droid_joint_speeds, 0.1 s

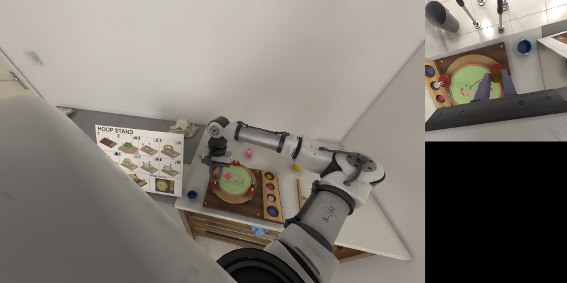R joints 19 95 -90 119 109 -92 -105, 513 250 132, -23 -12 -97, -42 91 -1, 24. Torso joints 650. Base. Camera 236 51 647, 58 45 -68, 61 -79 0

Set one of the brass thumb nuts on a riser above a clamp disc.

[0.00, 0.00, 0.00, 0.00, 0.00, 0.00, 0.00, 1.00, 0.000, 0.000, 0.000, 0.00]
